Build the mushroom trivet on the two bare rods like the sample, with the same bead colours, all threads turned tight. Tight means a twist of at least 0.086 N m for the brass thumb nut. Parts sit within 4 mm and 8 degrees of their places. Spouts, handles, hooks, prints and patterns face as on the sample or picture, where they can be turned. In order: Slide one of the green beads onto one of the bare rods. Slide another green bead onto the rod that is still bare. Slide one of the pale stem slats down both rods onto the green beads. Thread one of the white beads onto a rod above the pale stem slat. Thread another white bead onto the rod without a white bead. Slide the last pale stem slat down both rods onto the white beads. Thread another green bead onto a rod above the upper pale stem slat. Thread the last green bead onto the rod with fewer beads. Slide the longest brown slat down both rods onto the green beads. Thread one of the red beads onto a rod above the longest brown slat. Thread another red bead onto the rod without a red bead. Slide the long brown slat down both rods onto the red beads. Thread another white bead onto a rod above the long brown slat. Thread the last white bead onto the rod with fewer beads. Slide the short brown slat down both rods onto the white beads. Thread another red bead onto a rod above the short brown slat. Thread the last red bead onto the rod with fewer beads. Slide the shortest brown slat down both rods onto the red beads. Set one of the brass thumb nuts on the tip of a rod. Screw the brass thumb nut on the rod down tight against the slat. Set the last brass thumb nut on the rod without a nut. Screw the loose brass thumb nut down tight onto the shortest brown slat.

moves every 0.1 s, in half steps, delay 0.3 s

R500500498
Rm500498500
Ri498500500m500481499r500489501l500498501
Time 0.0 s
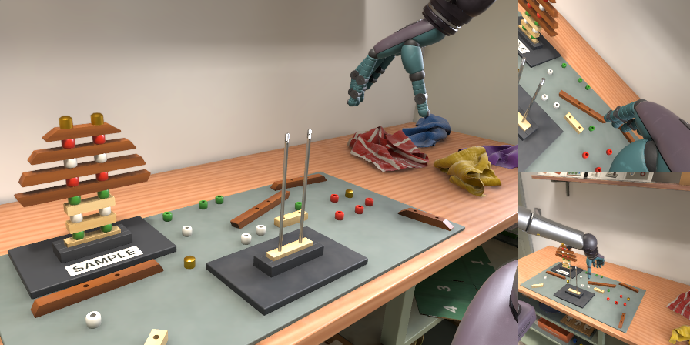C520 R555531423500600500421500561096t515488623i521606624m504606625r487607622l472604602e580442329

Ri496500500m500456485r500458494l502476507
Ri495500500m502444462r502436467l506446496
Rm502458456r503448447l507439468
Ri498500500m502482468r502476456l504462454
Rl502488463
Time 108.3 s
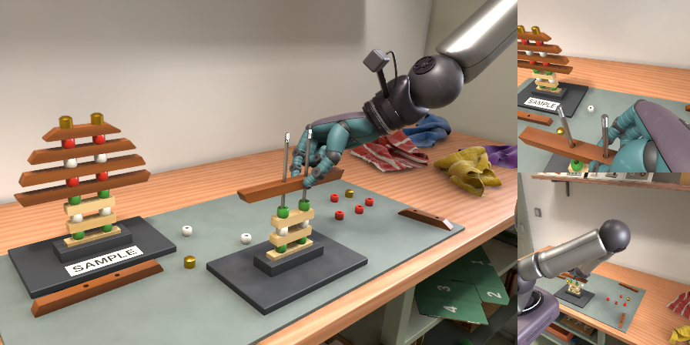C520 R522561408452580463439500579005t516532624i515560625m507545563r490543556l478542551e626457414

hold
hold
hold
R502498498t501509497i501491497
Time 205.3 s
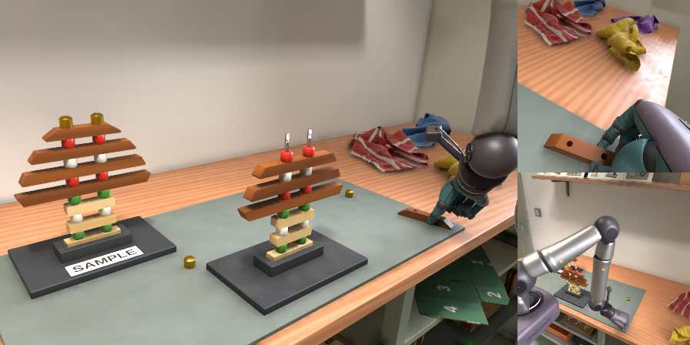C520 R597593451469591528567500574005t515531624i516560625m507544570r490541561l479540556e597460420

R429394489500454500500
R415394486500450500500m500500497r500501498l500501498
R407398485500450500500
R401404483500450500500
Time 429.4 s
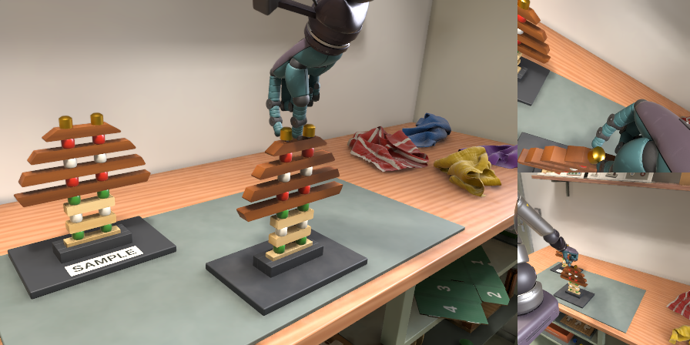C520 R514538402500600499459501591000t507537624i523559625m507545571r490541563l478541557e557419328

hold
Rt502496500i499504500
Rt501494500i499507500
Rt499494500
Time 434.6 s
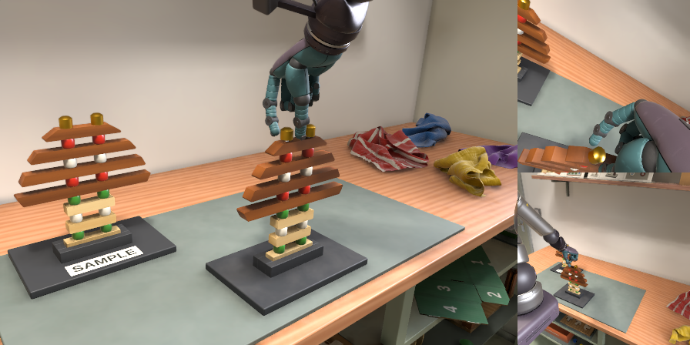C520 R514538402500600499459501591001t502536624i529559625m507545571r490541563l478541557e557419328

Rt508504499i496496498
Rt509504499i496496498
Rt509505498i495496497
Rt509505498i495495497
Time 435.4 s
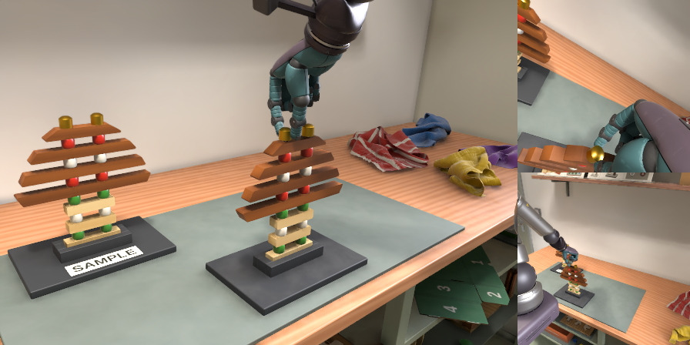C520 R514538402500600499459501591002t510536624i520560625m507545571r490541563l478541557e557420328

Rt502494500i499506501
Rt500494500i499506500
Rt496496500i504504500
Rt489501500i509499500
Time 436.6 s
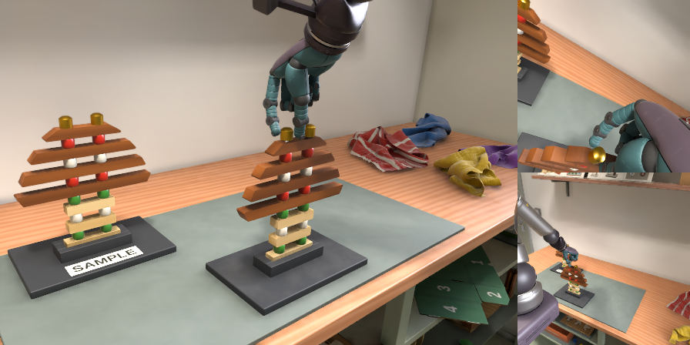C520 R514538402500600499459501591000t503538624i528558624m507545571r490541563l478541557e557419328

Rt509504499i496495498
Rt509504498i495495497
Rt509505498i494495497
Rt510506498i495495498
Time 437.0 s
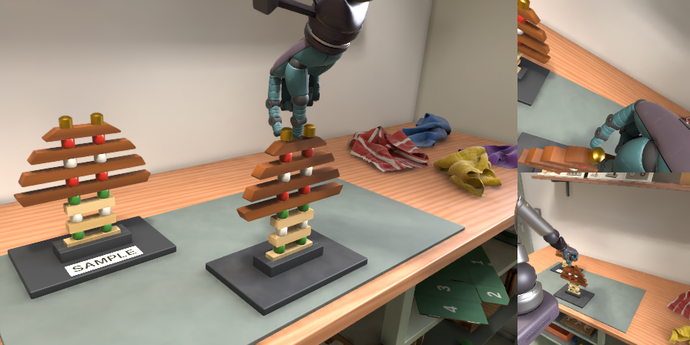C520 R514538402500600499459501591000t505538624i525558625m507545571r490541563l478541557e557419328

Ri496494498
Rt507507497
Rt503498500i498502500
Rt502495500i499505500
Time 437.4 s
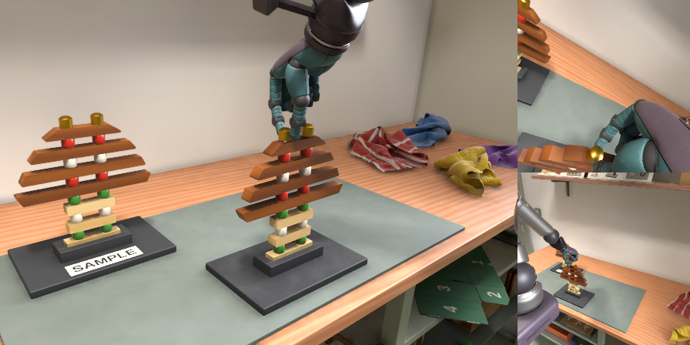C520 R514538402500600499459501591002t511535624i519560625m507545571r490541563l478541557e557420328

Rt501494500i499506500
Rt498496500i502504500
R502500500t491499500i507501500
Rt487504500i512497500
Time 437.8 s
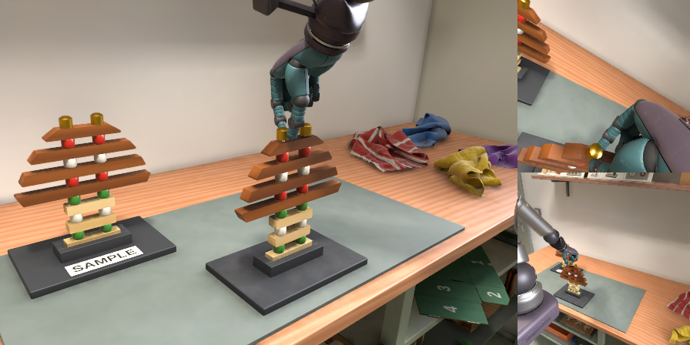C520 R514538402500600499459501591005t516533624i515562625m507545571r490541563l478541557e557420328

Rt487506500i512494500
Rt493507500i506493500
Rt501508499i500492499
Rt506510499i495491498
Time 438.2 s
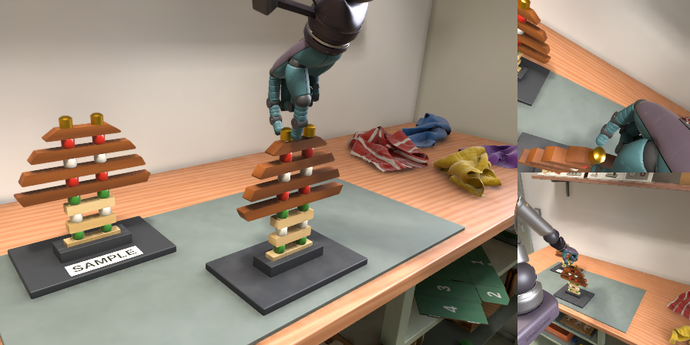C520 R514538402500600499459501591010t509530624i522565625m507545571r490541563l478541557e557420328

Rt507509499i495492498
Rt507505500i496495499
Rt508504499
Ri496495498
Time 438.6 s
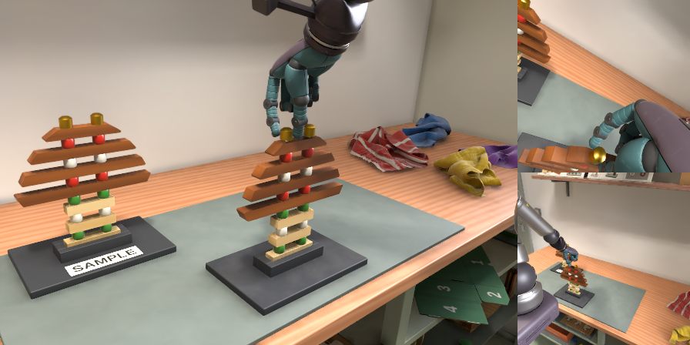C520 R514538402500600499459501591000t503538624i527557625m507545571r490541563l478541557e557420328

Rt509504498i496495497
Rt509505498i495495497
Rt510505498i495495497
Rt509506498i495494498
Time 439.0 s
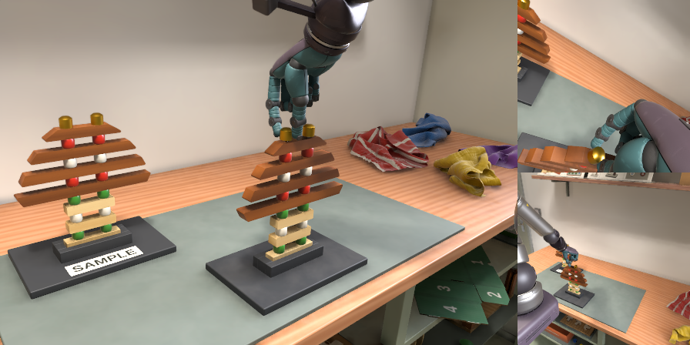C520 R514538402500600499459501591000t506537624i524558625m507545571r490541563l478541557e557420328

Rt508507498i497494498
hold
Rt502497500i499504500
Rt501494500i499507500
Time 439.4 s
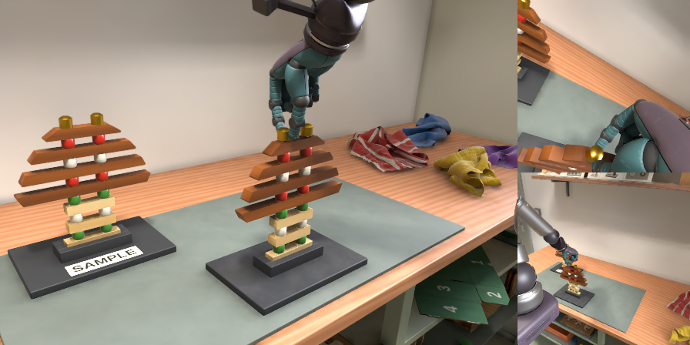C520 R514538402500600499459501591002t513535624i518560624m507545571r490541563l478541557e557420328

Rt499494500i500506500
Rt494497500i505503500
Rt488502500i510498500
Rt486506500i512495500
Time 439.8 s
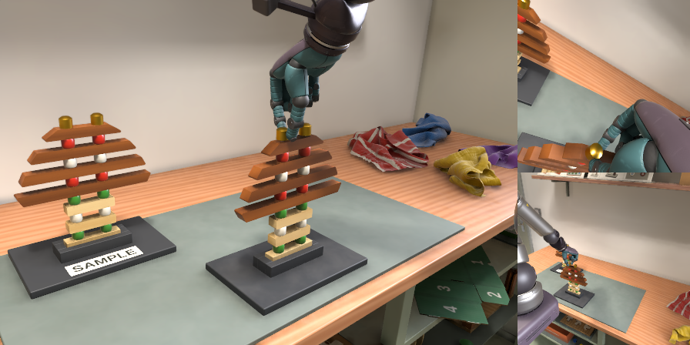C520 R514538402500600499459501591006t516533624i515563625m507545571r490541563l478541557e557420328

Rt491507500i509493500
Rt498508500i503493500
Rt504509499i497492499
Rt507509499i495491498
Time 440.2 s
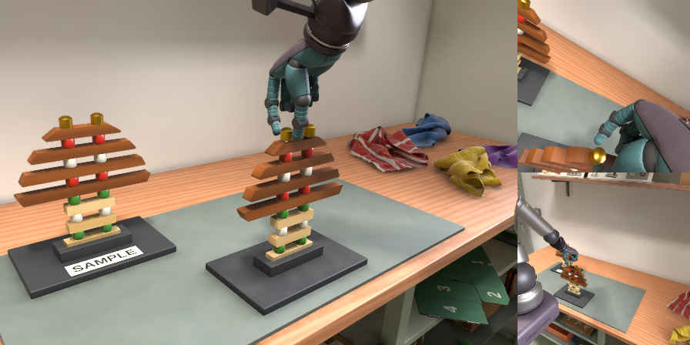C520 R514538402500600499459501591008t505531624i525564625m507545571r490541563l478541557e557420328

Rt508505499i496494498
hold
Rt508504499i496495498
Rt508504499i495496498
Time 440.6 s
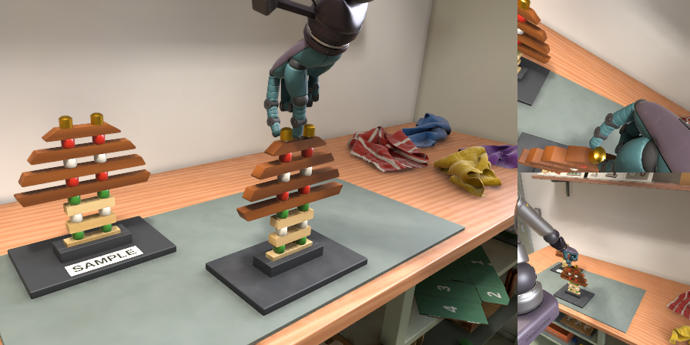C520 R514538402500600499459501591000t504539624i527557625m507545571r490541563l478541557e557420328

Rt509504498i495496497
Rt509505498i495495498
Rt509506498i495494498
Rt508507498
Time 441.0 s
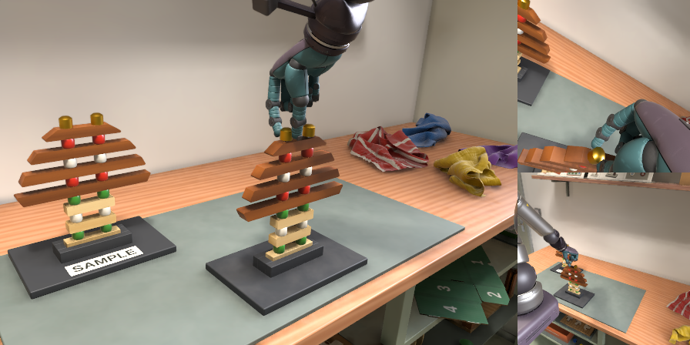C520 R514538402500600499459501591000t506537624i523559625m507545571r490541563l478541557e557420328

Rt507507498
Rt503498500i499503500
Rt502494500i499506500
Rt500494500i499506500
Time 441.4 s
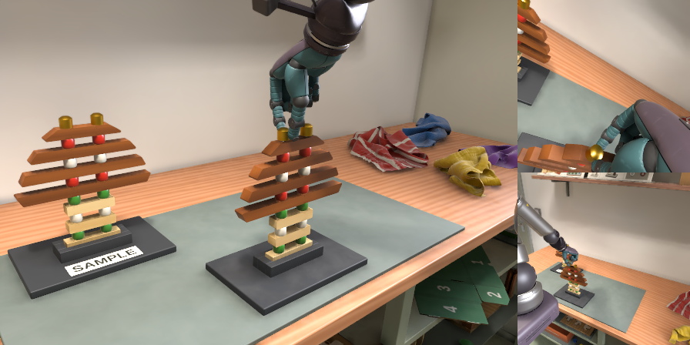C520 R514538402500600499459501591002t514535624i516560625m507545571r490541563l478541557e557420328

Rt496496500i502504500
Rt490500500i508500500
Rt486504500i512496500
Rt488507500i512494500
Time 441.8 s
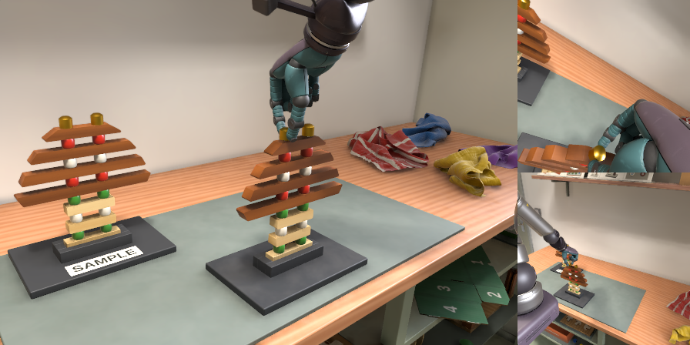C520 R514538402500600499459501591009t517530624i515565625m507545571r490541563l478541557e557420328

Rt495508500i506493500
Rt503509499i499492499
Rt507509499i495491498
Rt508506499i495493498
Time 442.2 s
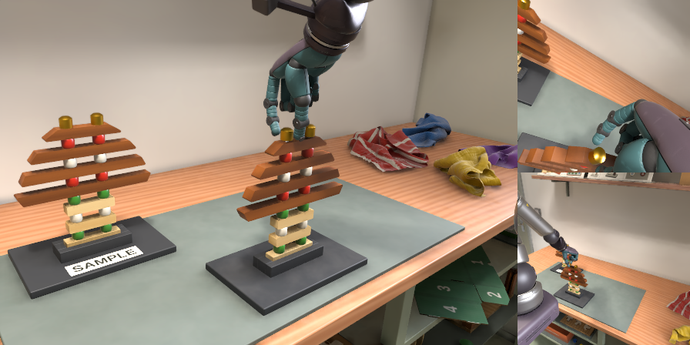C520 R514538402500600499459501591006t503532625i527563625m507545571r490541563l478541557e557420328

Ri496495498
Rt507504499i496495498
Rt508504499i496495498
Rt509504499i495495498
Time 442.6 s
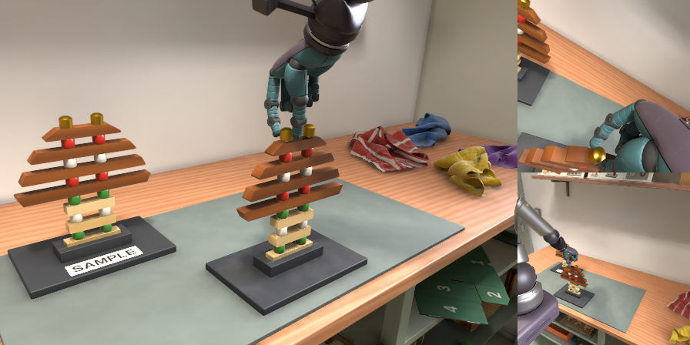C520 R514538402500600499459501591000t504539624i526557625m507545571r490541563l478541557e557420328

Rt510505498i495495498
Rt510506498i496495498
Ri496494498
Rt507507498
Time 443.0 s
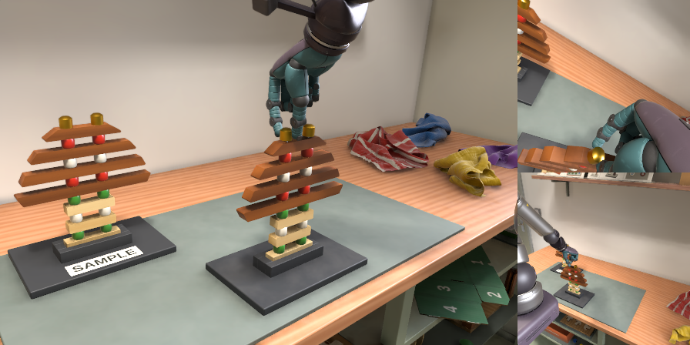C520 R514538402500600499459501591000t507536624i522559625m507545571r490541563l478541557e557420328

Rt504499500i498502500
Rt502496500i499505500
Rt501494500i499507500
Rt499495500i501505500
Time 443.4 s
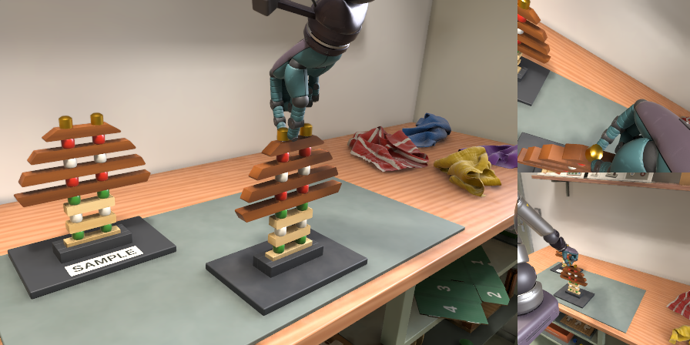C520 R514538402500600499459501591002t514535624i516560625m507545571r490541563l478541557e557420328

Rt493498500i506501500
Rt488503500i511497500
Rt486506500i512494500
Rt492508499i508493499
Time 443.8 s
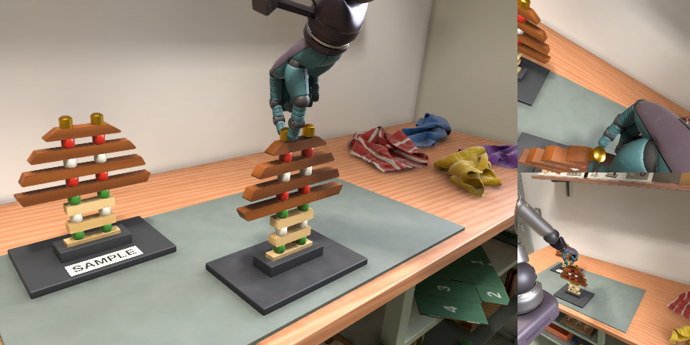C520 R514538402500600499459501591011t516530624i515566625m507545571r490541563l478541557e557420328

Rt499508499i501493499
Rt506509499i496491498
Rt508509499i495491498
Rt507505500i496495499
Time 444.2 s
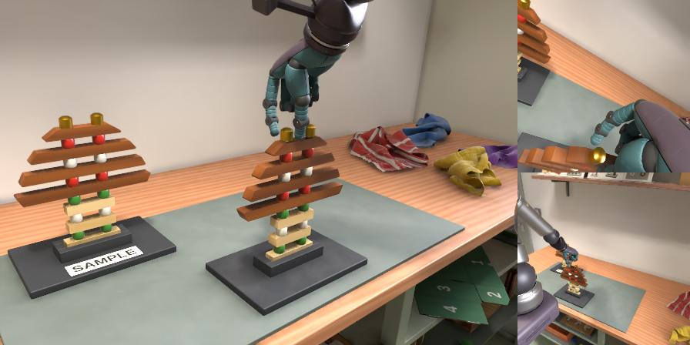C520 R514538402500600499459501591004t502534625i528561625m507545571r490541563l478541557e557420328

Rt508504499
Rt508504499i496496498
Rt509504499i496495498
Rt509505498i495495497
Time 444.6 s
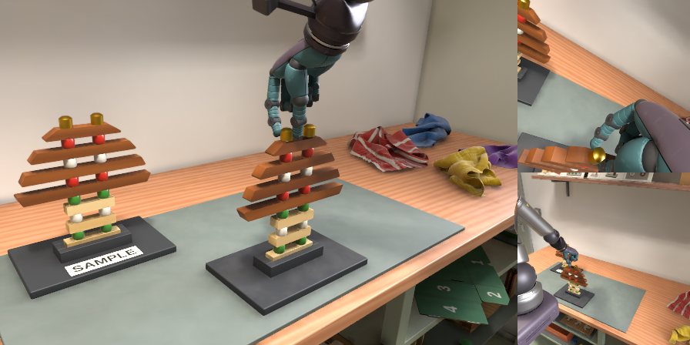C520 R514538402500600499459501591000t504538624i526557625m507545571r490541563l478541557e557420328

Rt509505498i495495498
Rt509506498i495495498
Rt508506498
hold
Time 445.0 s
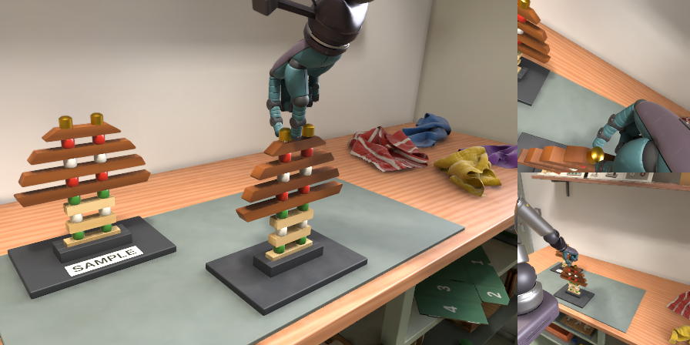C520 R514538402500600499459501591001t508536624i522559625m507545571r490541563l478541557e557420328

Rt501492501i498508501
Rt500488502i498512502
hold
Rt495494501i504505501
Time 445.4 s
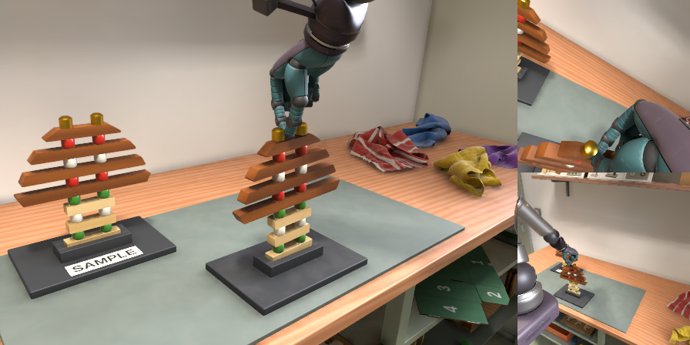C520 R514538402500600499459501591000t517541622i517555623m507545571r490541563l478541557e557420328

R504500499t489501500i509499500
Rt486505500i513495500
Rt489507499i510493499
Rt496508499i504493499
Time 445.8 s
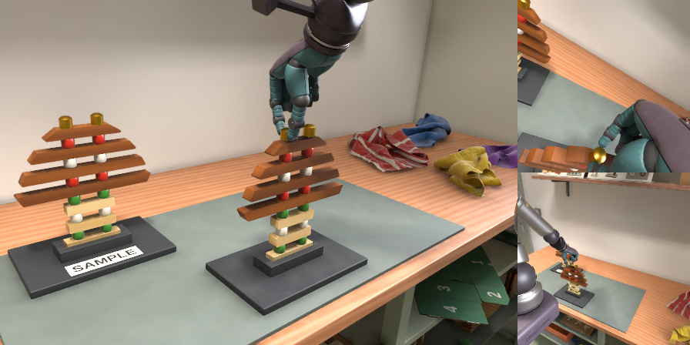C520 R514538402500600499459501591011t516529624i516566625m507545571r490541563l478541557e557420328

Rt504509499i498492498
Rt507509499i495491498
Rt508505500i496494499
Ri496495499
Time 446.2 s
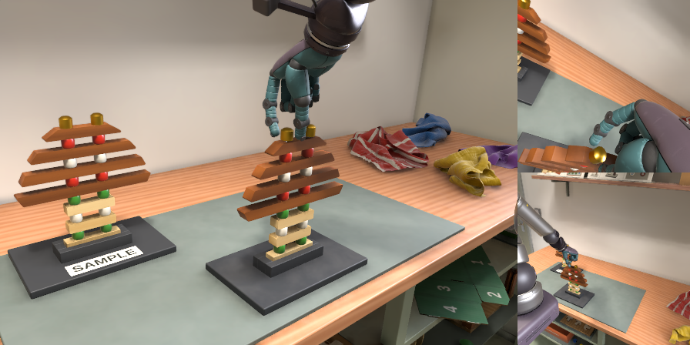C520 R514538402500600499459501591002t502536624i529560625m507545571r490541563l478541557e557420328

Rt508504499i496496498
Rt508504499i495496498
Rt509505498
Rt510505498i495495498
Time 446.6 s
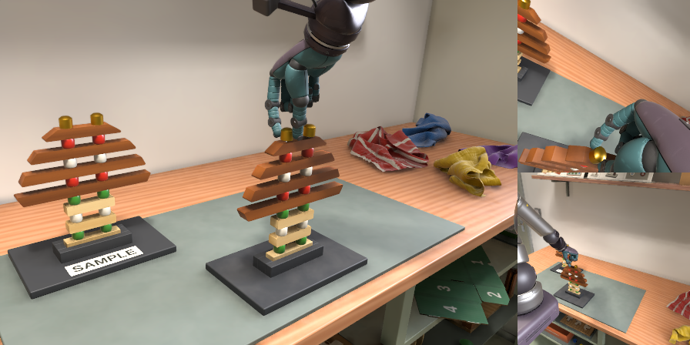C520 R514538401500600499459501591000t504538624i526557625m507545571r490541563l478541557e557420328

R502498500t509506498i495495498
Rt509506498
hold
Rt502494501i498506501
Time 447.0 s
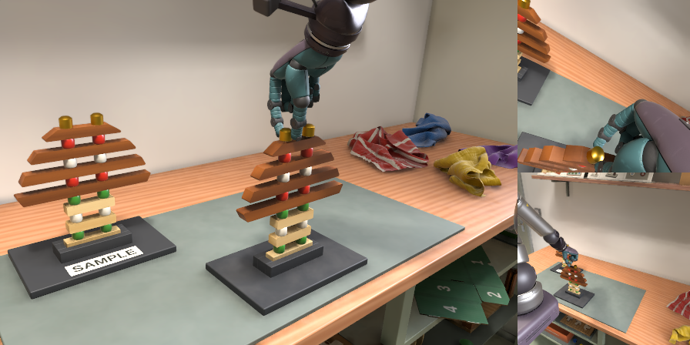C520 R514538402500600499459501591001t509536624i521559625m507545571r490541563l478541557e557420328

Rt501490501i498510501
Rt500489501i498511501
Rt497494501i501506501
Rt491499500i507501500
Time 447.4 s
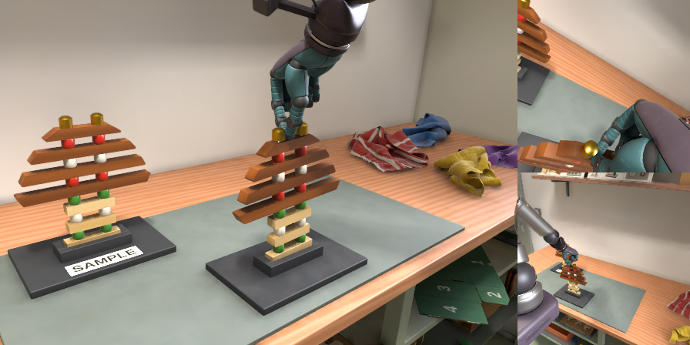C520 R514538402500600499459501591000t517539623i517556624m507545571r490541563l478541557e557420328

Rt487504500i512497500
Rt487507500i512494500
Rt494507500i507493500
Rt501508499i500492499
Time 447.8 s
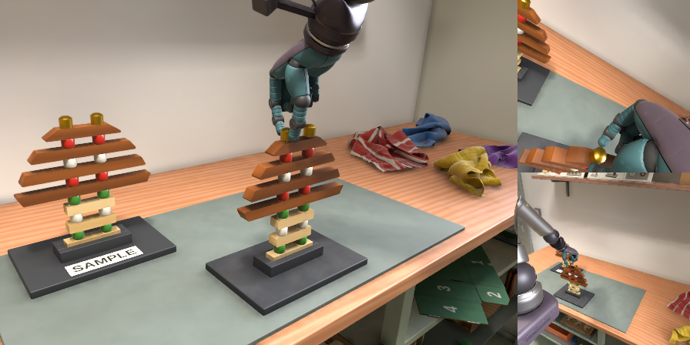C520 R514538402500600499459501591011t513529624i517566625m507545571r490541563l478541557e557420328

Rt506509499i495491498
Rt507509499i495492498
Rt507505500i496495499
Rt508504499
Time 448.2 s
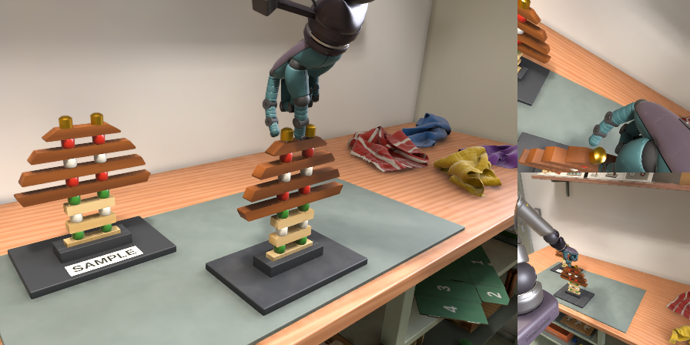C520 R514538402500600499459501591000t502537624i529559625m507545571r490541563l478541557e557420328

Rt508504499i496496498
Rt509504499i495496498
Rt510505498i495496497
Rt511505498i495495498
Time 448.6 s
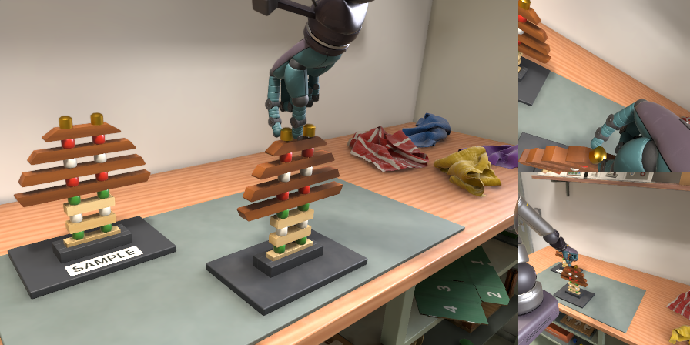C520 R514538402500600499459501591000t505538624i525558625m507545571r490541563l478541557e557420328

Rt512506498i495495498
Rt508507498
Rt506506498
Rt501499500i500501500
